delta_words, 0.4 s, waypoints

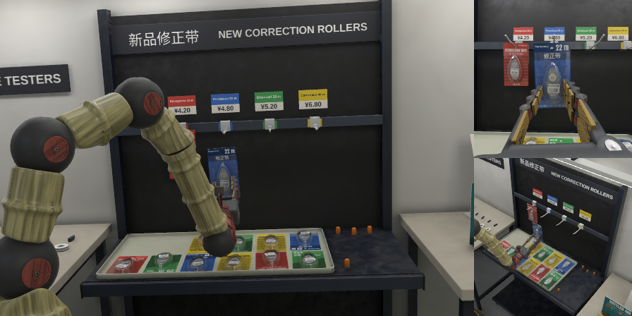R -57 365 1569, 3 -28 96, 100 -5 -5, 46. Base. Camera 566, -1 18 98, 100 5 0

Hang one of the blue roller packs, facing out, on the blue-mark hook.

R right 4 up 9 away 10 tipaway 0 close 1 B500500500
